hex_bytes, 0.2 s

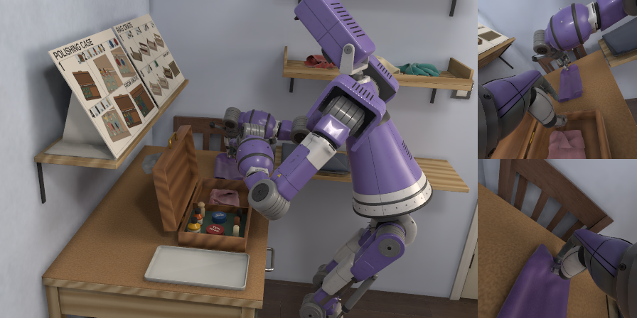R -1 795 1893, 0 100 -7, 11 7 99, 0, tips 17 40 123, 17 55 124, 6 45 63, -10 43 56. L 38 694 1574, -7 98 19, 32 20 -93, 24, tips 15 -20 124, 15 -74 126, 6 -44 74, -10 -40 66. Base. Camera 826, 2 39 92, 100 -5 0

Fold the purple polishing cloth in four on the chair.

7F17C173E7697FF7ADFFF800800800800800800800800800800800800800800800800800800C0B800800800800800800800800800800800800800800800
